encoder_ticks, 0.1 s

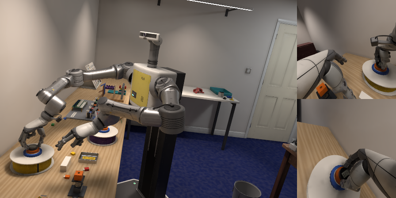R joints 80 19 -75 60 -130 65 -114, 746 68 906, 0 0 -100, 100 -1 0, 38, tips 14 24 134, 26 78 135, 7 79 135, -11 47 60. L joints 57 72 -63 126 -154 66 -66, 609 226 973, 37 -34 -86, -88 -43 -21, 104, tips 9 10 133, 25 -113 135, 7 -113 135, -11 -44 71. Torso joints 743. Base. Camera 870 1181 1513, -55 -79 -27, -83 53 14
2963,2261,1197,2730,566,2786,755,38,14,24,134,26,78,135,7,79,135,-11,47,60,2698,2868,1328,3481,300,2798,1298,104,9,10,133,25,-113,135,7,-113,135,-11,-44,71,743,0,0,2048

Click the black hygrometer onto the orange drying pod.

2960,2257,1195,2724,564,2781,755,23,14,40,130,24,71,134,7,71,133,-11,46,60,2698,2868,1328,3480,300,2797,1298,103,8,9,133,26,-113,135,7,-113,135,-11,-43,71,743,0,0,2048
